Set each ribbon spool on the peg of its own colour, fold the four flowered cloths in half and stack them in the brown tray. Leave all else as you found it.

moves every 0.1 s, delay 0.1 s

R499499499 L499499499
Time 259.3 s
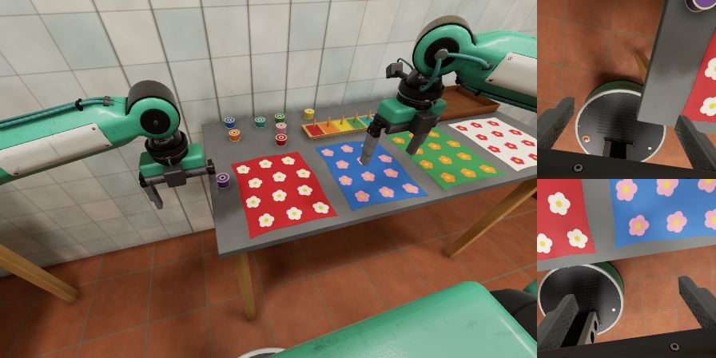C546 R566581348500600500596500529110e644540300 L456599334500600500596500528110e373555292 E483545

E490497
E464490
E432480
E405473
E396470
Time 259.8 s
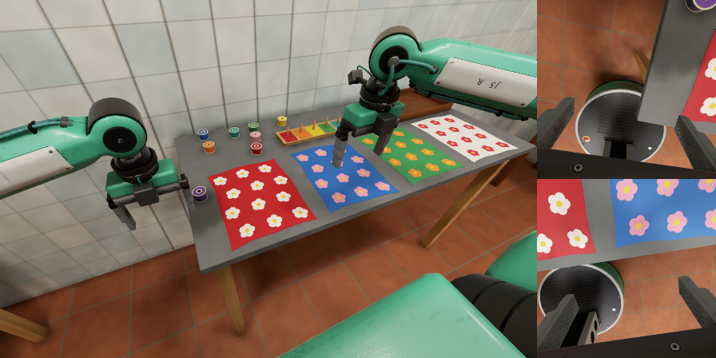C542 R538582359500600500587500549110e626542330 L434600321500600499587500549110e362556262 E470541

E408474
E439482
hold
hold
hold
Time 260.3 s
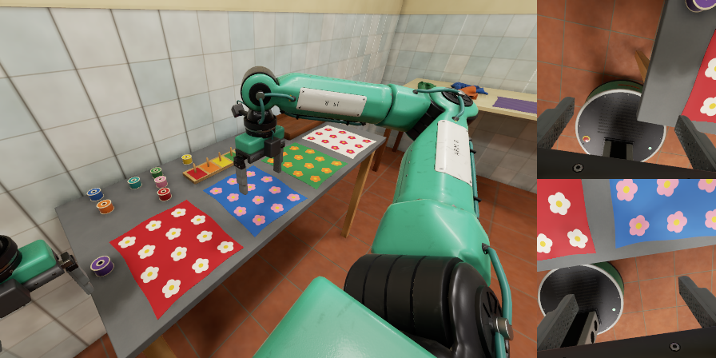C536 R495584364500600500566500575110e587543364 L408602294500600500567500574110e360558215 E451535

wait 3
E501501
E516513
E544534
E579561
E608583
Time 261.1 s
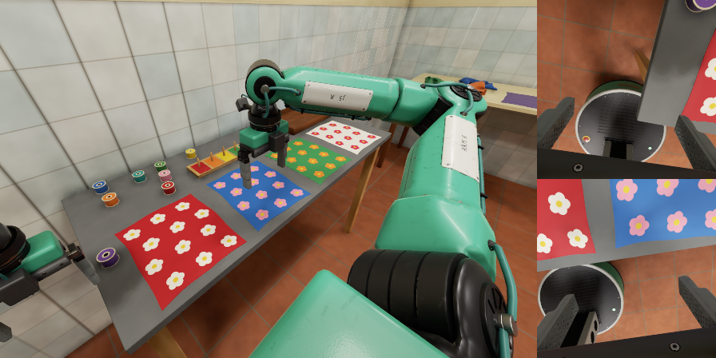C543 R514582364500600500576500565110e605541352 L418599307500600500577500564110e359556236 E460542

E622594
E618591
E596575
E562549
hold
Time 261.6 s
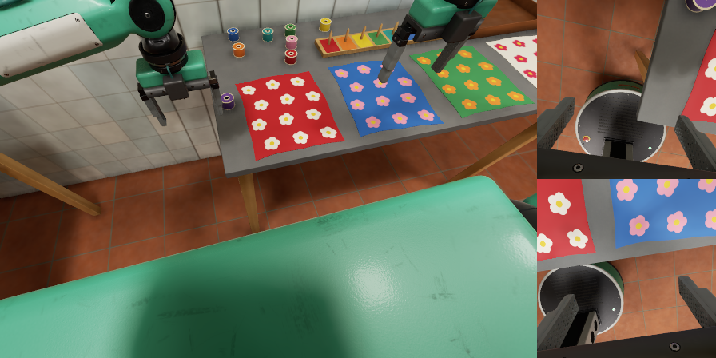C568 R582574342500600500599500514110e653534283 L471592344500600499599500513110e383549316 E492567

hold
hold
hold
hold
hold
L504503507502502500465
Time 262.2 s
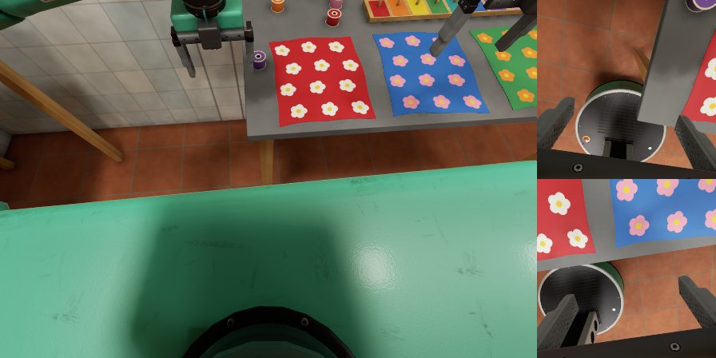C570 R587574339500600500599500510110e655534277 L476592346500600500600500509110e387548321 E494569

L509506517503504500500
L514510527505506500500
L518513535506507499500
L520514538507508499500
L519514539508508500500
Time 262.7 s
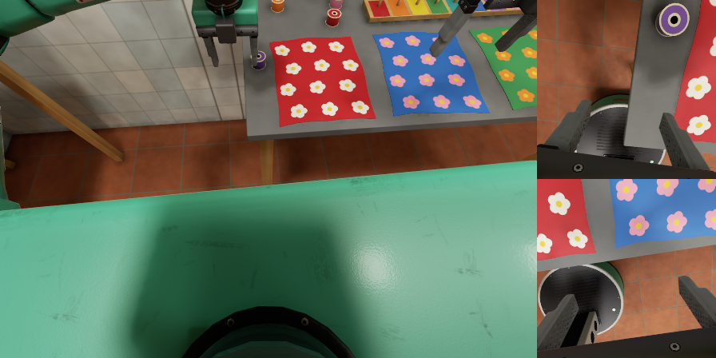C570 R587574339500600500599500510110e655534277 L484598361501600508600499498075e396551326 E494569

L520514540508508500500
L520514539508508500500e525505510
L516511531506507499500e520503507
L511507522505505499500
L505503511
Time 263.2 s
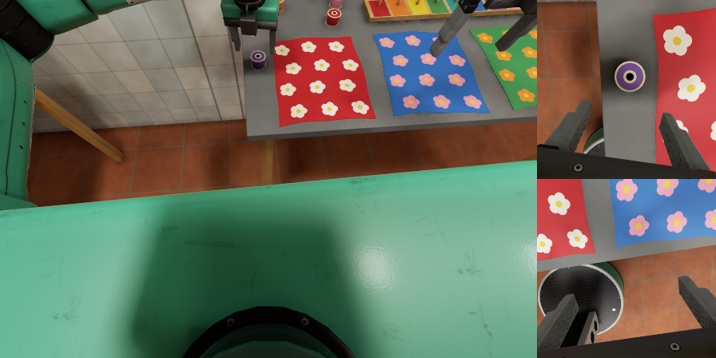C570 R587574339500600500599500510110e655533277 L493605380503598519599500485075e406554330 E494569

hold
L499499500501500500500
L499499499
L500500499
L499504502
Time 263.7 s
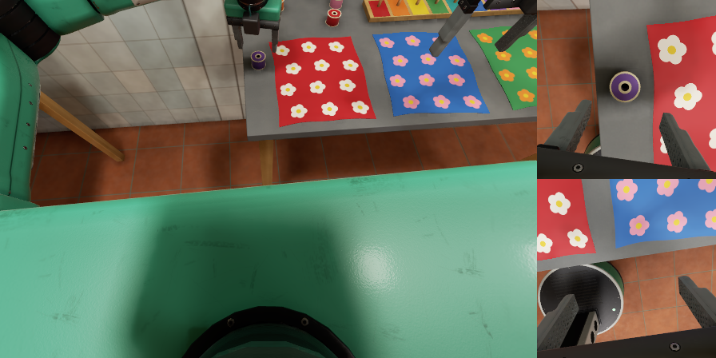C570 R587574339500600500599500510110e655533277 L494605380503598520599500485075e407554330 E494569

L498509506
L498516509
L499522510
L499525508
L499525507
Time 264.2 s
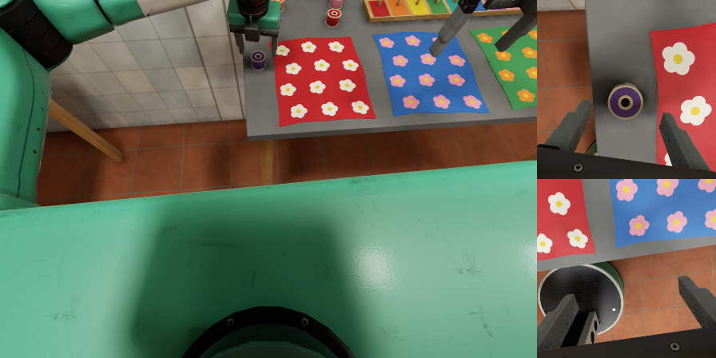C570 R587574339500600500599500510110e655534277 L493614385503598519599500485075e409559330 E494569

L499521504
L500515502
L500507500
L500501499
hold
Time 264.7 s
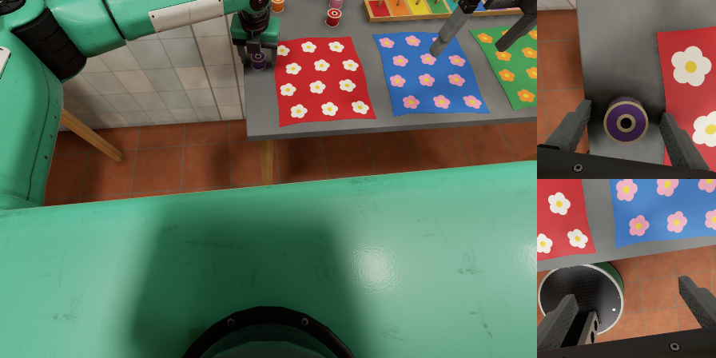C570 R587574339500600500599500510110e655534277 L494621387503598520599500485075e410564330 E494569

L499499499500501500496
hold
L499499499500500500496
hold
L499499499501500500496
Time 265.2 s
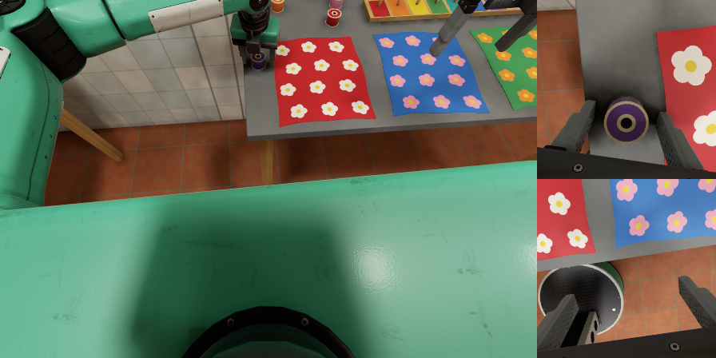C570 R587574339500600500599500510110e655534277 L493621387503598520599500485063e410564330 E494569

hold
L499499499500500500496
hold
L500499499500500500496
hold
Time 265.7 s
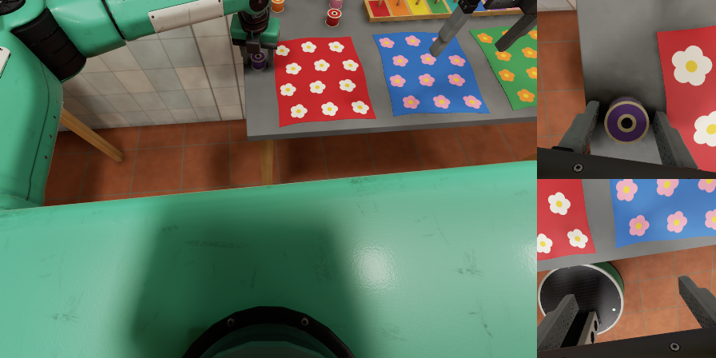C570 R587574339500600500599500510110e655534277 L493621387503598520599500485055e410564330 E494569

L499499499500500500496
hold
L499499499500500500496
hold
L500499499500500500496
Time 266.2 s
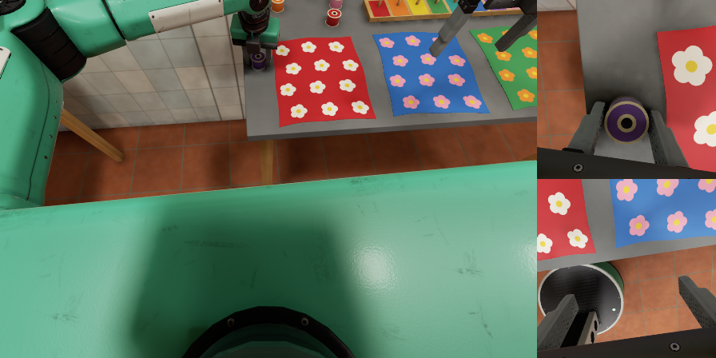C570 R587574339500600500599500510110e655533277 L493622387503598520599500485043e410564330 E494569

hold
L499498499500500499496
hold
L499499499500500500496
hold
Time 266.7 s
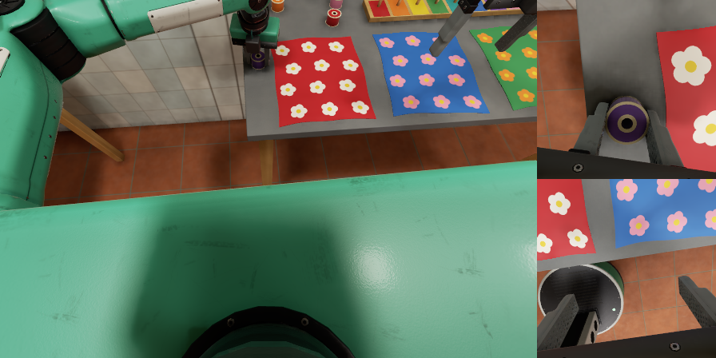C570 R587574339500600500599500510110e655533277 L493621387503598520599500485040e410564330 E494569

L500499499501500500496
L499499499501500500505e502498501
Le502498501
hold
hold
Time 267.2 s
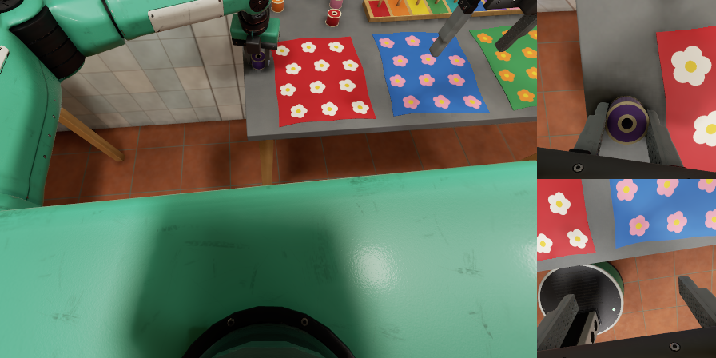C570 R587574339500600500599500510110e655534277 L493621387503598520599500485039e410563330 E494569

hold
hold
L499498498
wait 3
L499490499
L499479499
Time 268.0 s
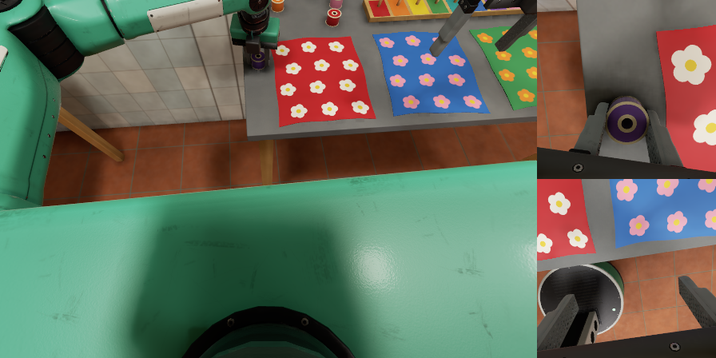C570 R587574339500600500599500510110e655533277 L493619386503598520599500485039e410562330 E494569

L499468499
L499461499e500478501
L499457500
L499457500
L499464499
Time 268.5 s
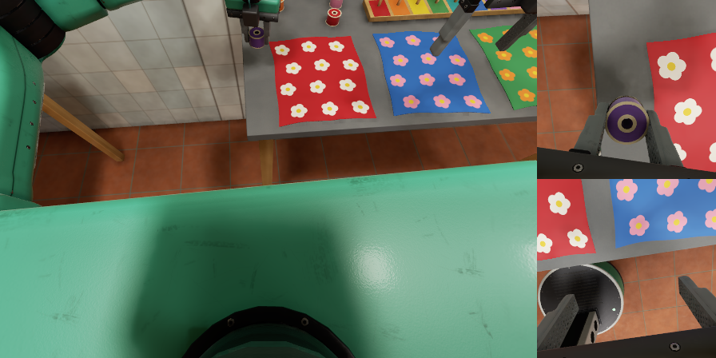C570 R587574339500600500599500510110e655533277 L493600386503598520599500484039e409551331 E494569

L499474499
L499486499
hold
hold
E502497
E511481
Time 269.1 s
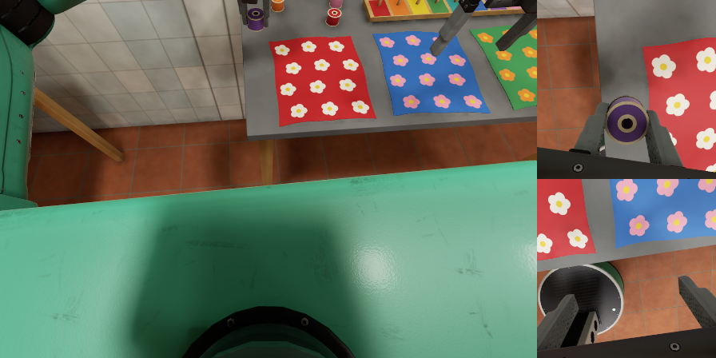C570 R587574339500600500599500510110e655533277 L493593386503598520599500484039e410548331 E494569

E528452
E545421
E556403
E555405
E542428
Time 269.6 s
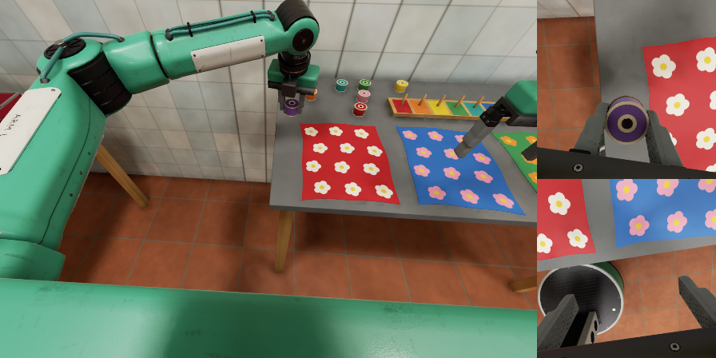C548 R607579313500600500599500488110e660539237 L526599379507598519593500463039e432554343 E507547

hold
hold
hold
hold
hold
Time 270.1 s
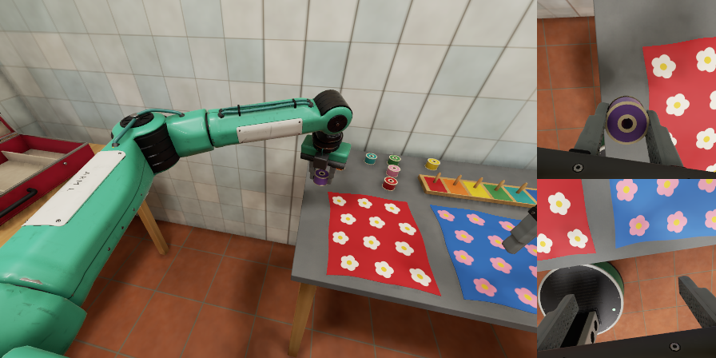C540 R613582302500600500598500480110e660542222 L538602375509598518590500456039e442557347 E511539

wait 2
B501499500
B502494499
B504488498
B507481497
B510474495
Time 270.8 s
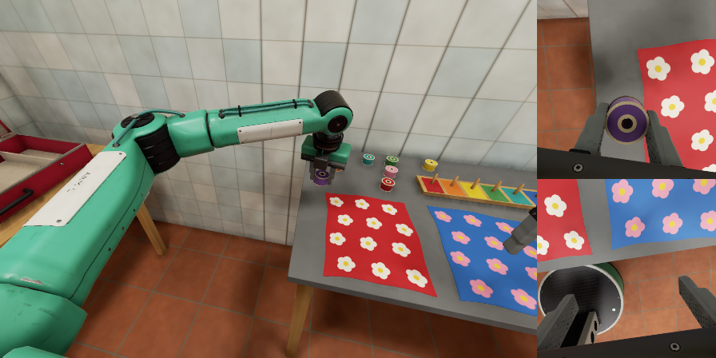C540 R613582302500600500598500480110e659542223 L538602375509598518590500456039e441557347 E511539

B512468494
B514463493
L500499499 B516458492
B518452491
B519447491
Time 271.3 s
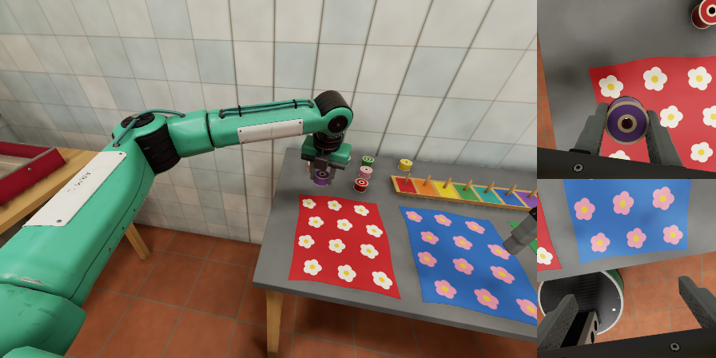C540 R613582302500600500598500480110e660542222 L539602375509598518590500456039e443557347 E511539

B521443490
B522440489
B523436488
B524434488
B525432488
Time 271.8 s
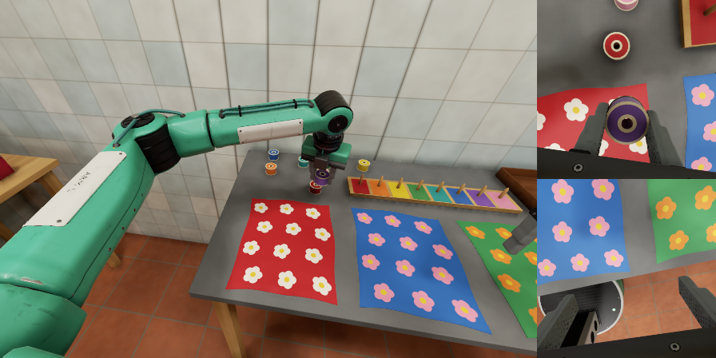C540 R613582302500600500598500480110e660542222 L538602375509598518590500456039e442557347 E511539

B526431488
B526430487
B525430487
B525431488
B525433488
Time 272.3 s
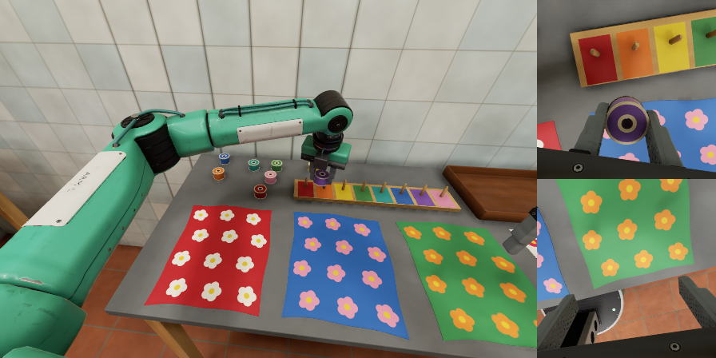C540 R613582302500600500598500480110e656542223 L538602375509598518590500456039e437557346 E511539

B524434488
B522438489
R498498498 B522441489
B521445490
B519449491
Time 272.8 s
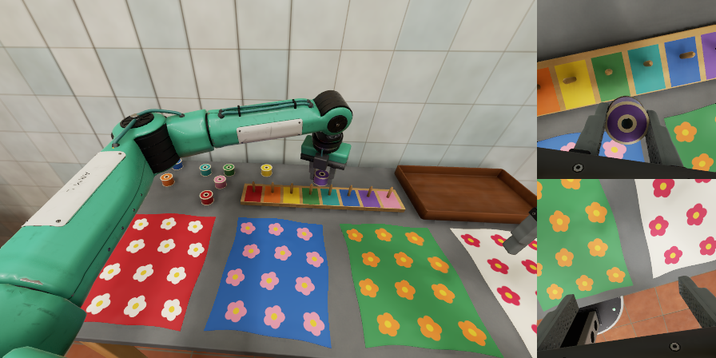C540 R613582302500600500598500480110e659542222 L538602375509598518590500456039e441557347 E511539

B517454491
B515460492
B513465494
B510471495
B508477496
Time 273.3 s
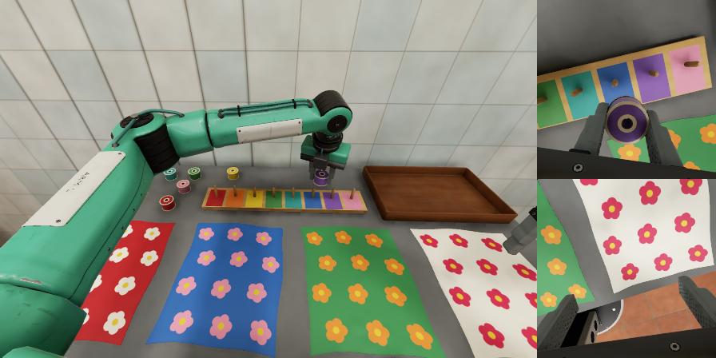C540 R613582302500600500598500480110e659542222 L538602375509598518590500456039e441557347 E511539

B506483497
B504490498
hold
hold
hold
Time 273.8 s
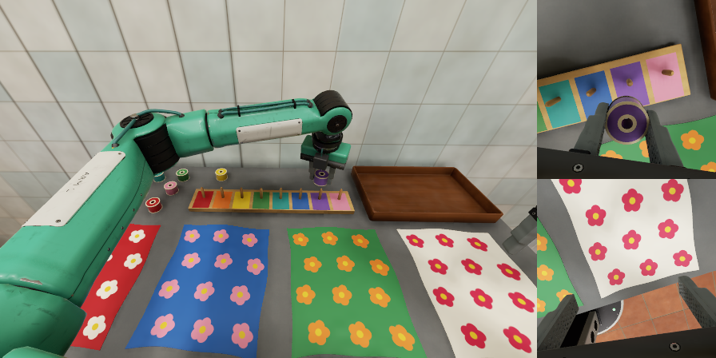C540 R613582302500600500598500480110e659542222 L538602375509598518590500456039e441557347 E511539

hold
hold
L501502501
L501506504
L503511506
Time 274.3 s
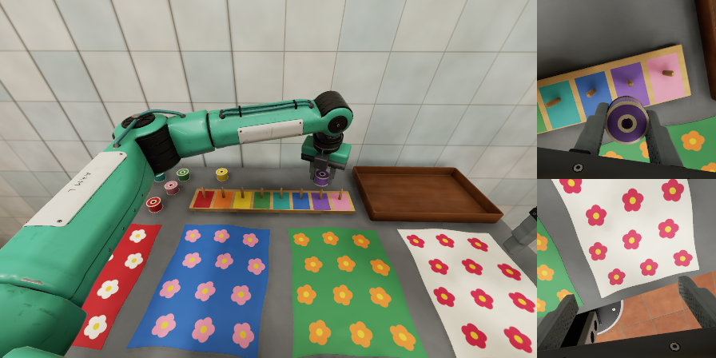C540 R613582302500600500598500480110e660542222 L539604376509598518590500456039e442558347 E511539

L505514508499500500500
L506514509
L506513509500501500500
L505512507
L503508504
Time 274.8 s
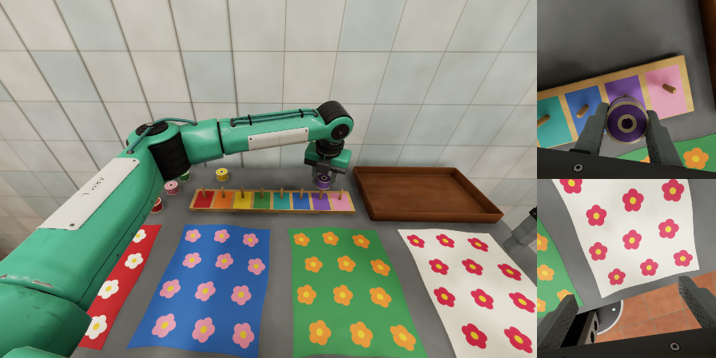C540 R613582302500600500598500480110e659542222 L542611381509598517589500455039e447562347 E511539

L501503502
L499500500
hold
hold
L499500499
L498502499
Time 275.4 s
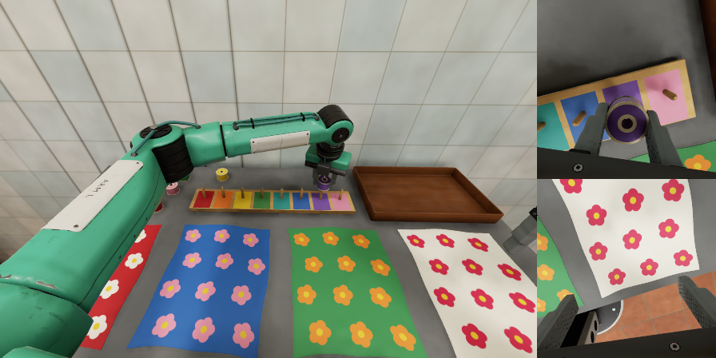C540 R613582302500600500598500480110e660542222 L543612381509598517589500455039e447563347 E511539

L498504499
L499505499
L499506499
L499506499
L499506499
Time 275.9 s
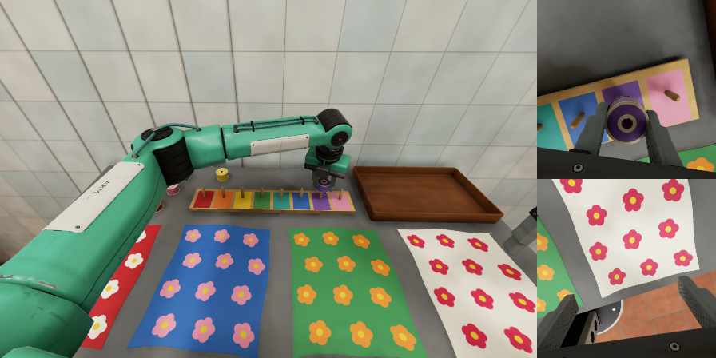C540 R613582302500600500598500480110e660542222 L542615381509598517589500455039e447565347 E511539

L499507499
L499508499
L499509499
L499510499
L499510499e503502500
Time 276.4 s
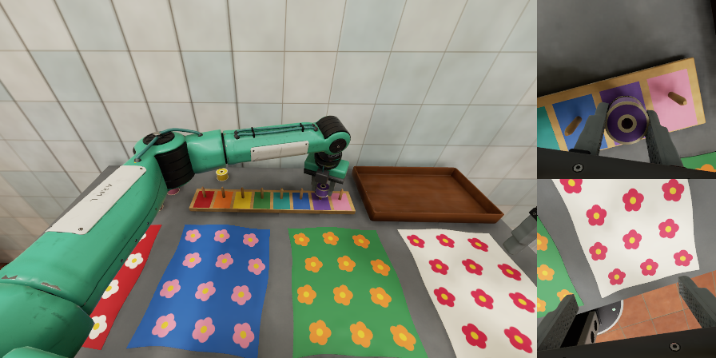C540 R613582302500600500598500480110e660542222 L542620381509598517589500455039e447567347 E511539

L499508499e503501500
L499507499
L499506499
L499505499
hold
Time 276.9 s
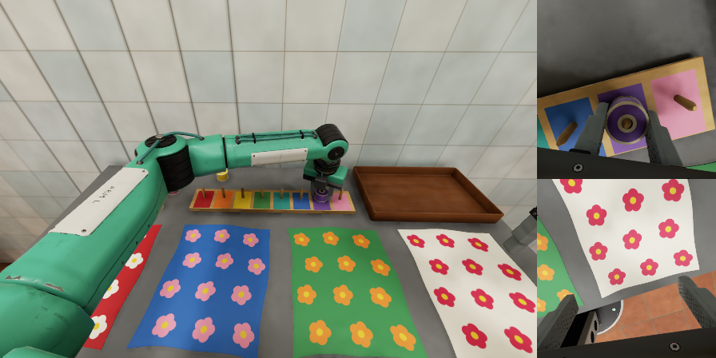C540 R613582302500600500598500480110e660542222 L542624381509598517589500455039e447568346 E511539

hold
L499499499
hold
L499499499499500500510
hold
hold
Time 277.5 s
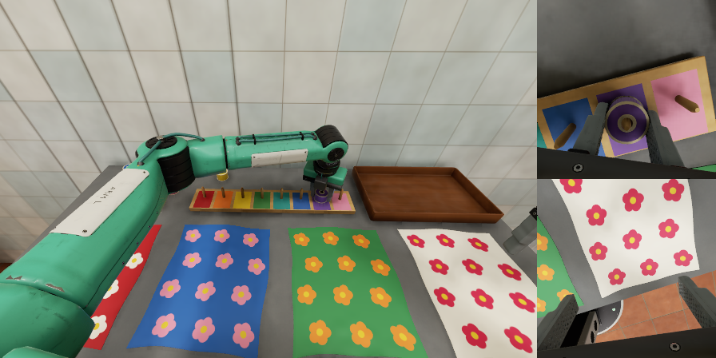C540 R613582302500600500598500480110e660542222 L542625381509598517589500455049e447569346 E511539

hold
L499498499
L499493499
L499487499
L499479500
L499475500
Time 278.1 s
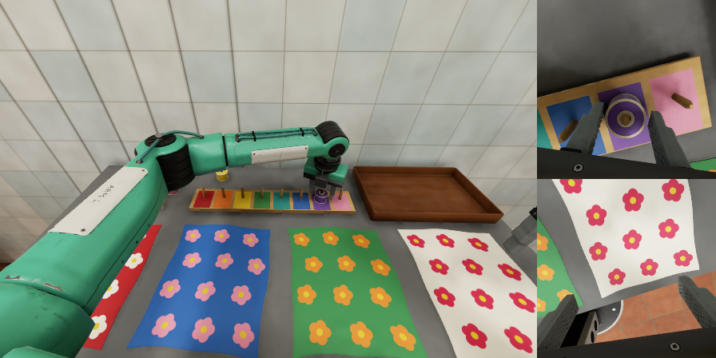C540 R613582302500600500598500480110e660542222 L542620381509598516589500455049e447567347 E511539

L499473500
L499476499
L499485499
hold
hold
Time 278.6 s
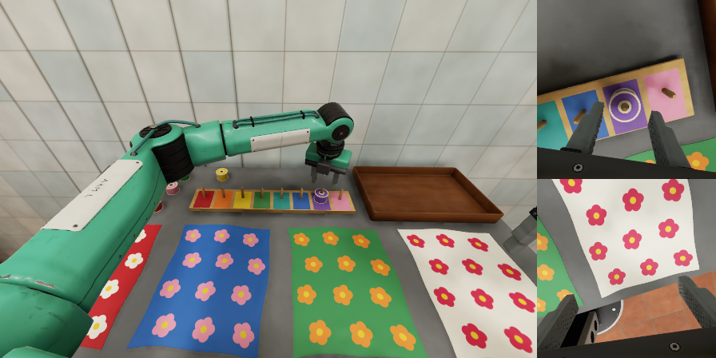C540 R613582302500600500598500480110e660542222 L542611381509598516589500455049e448562347 E511539

L488497499501499500517
L476494498e478497502
L462491497500498499500e466495501
L453492496500497499500e456495499
L448495496500497500500
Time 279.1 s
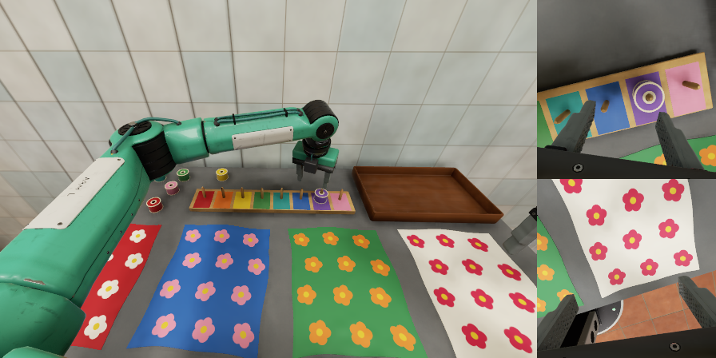C540 R613582302500600500598500480110e660542222 L528608380509598518591500457066e433560347 E511539

L447497495
L447498495500498500500
L447500496500497500500
L447500496e455502487
L448500495499498501500e457500485
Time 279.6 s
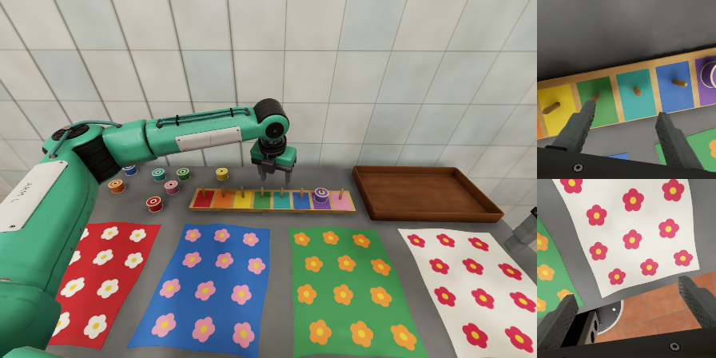C540 R613582302500600500598500480110e660542222 L501608379508598519592500461066e407561342 E511539

L448499495e456500482
L448500496500498500500e457502480
L447500496500498500500e457502477
L447500496500498500500e460500475
L447499496500498501500
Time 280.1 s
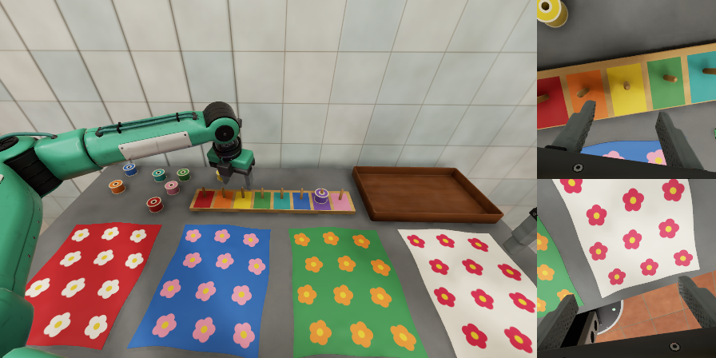C540 R613582302500600500598500480110e660542222 L470608377508598519594500465066e383562330 E511539

R499499499 L447499496500498501500
L448500495500498500500
L447500496500498500500
L448501495500498500500
L448501495499498501500
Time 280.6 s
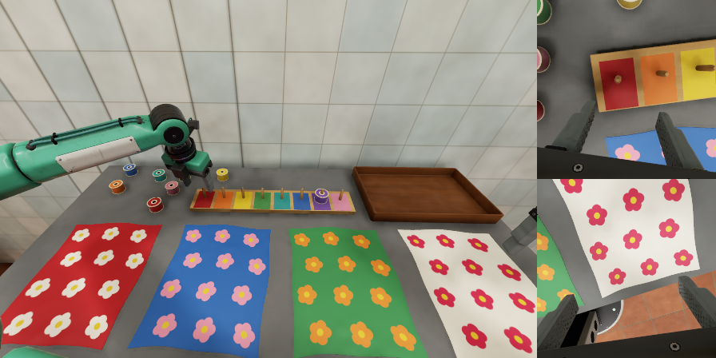C540 R613582302500600500598500480110e660542222 L445609375507598519595500468066e364563313 E511539

L448500495499497501500
L448501496500497500500
L450508496500497500500
L454514496
L462515496500498501500
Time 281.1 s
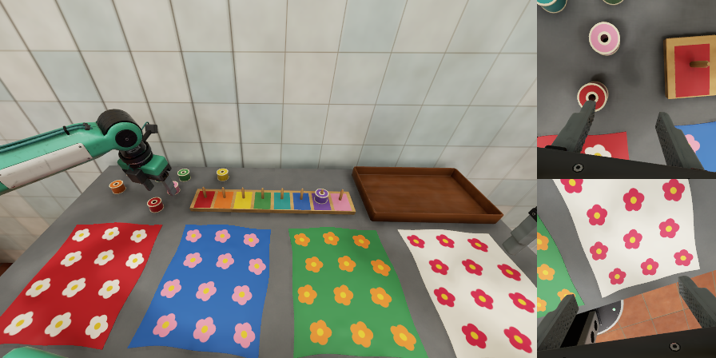C540 R613582302500600500598500480110e660542223 L419612374506598519596499472066e352564295 E511539

L473513497
L486507498501499500500
hold
hold
hold
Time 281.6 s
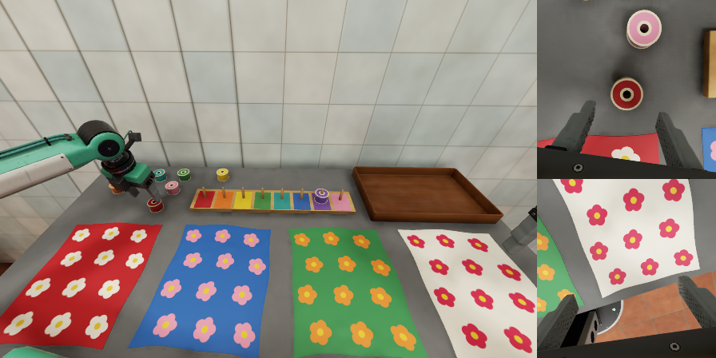C540 R613582302500600500598500480110e660542223 L412616373506598520596500474066e349564290 E511539

hold
hold
L502499499
hold
hold
hold
